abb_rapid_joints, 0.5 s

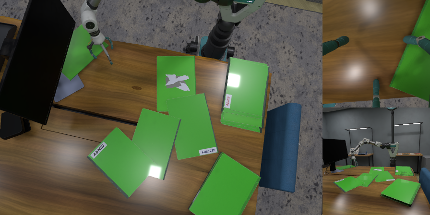R joints 13 112 -65 75 -22 49 -106, 336 -733 22, 19 15 -97, -71 -66 -24, 126, tips 0 -69 200, 60 34 200, -60 35 200. Torso joints 258. Base. Camera 968 -290 1418, -25 -3 -97, -16 99 1
MoveAbsJ [12.9,112.5,-65.1,74.8,-21.5,49.2,-105.7], vmax, fine, tool0;
g_MoveTo 125.6;
Set_thumb [0.0,-69.1,199.7];
Set_index [60.2,34.2,199.8];
Set_middle [-59.9,34.5,199.7];
Set_torso [257.8];
Set_base [0.0,0.0,0.0];

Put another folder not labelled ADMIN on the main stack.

MoveAbsJ [20.8,113.0,-77.1,70.3,-17.9,54.7,-122.2], vmax, fine, tool0;
g_MoveTo 126.1;
Set_thumb [0.0,-69.3,199.7];
Set_index [59.7,34.7,199.7];
Set_middle [-60.4,34.2,199.6];
